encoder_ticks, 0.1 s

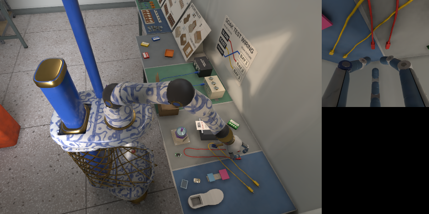R joints 31 53 18 96 -144 7 67, 681 -170 875, 62 -9 -78, 53 79 32, 26, tips 0 -21 147, 18 10 146, -18 10 147. Torso joints 585. Base. Camera 208 -568 1808, 6 60 -80, 100 -5 4
2400,2653,2255,3145,415,2130,2813,26,0,-21,147,18,10,146,-18,10,147,585,0,0,2048

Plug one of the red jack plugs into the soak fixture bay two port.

2419,2705,2273,3115,402,2150,2799,26,0,-21,147,19,10,146,-18,10,147,585,0,0,2048
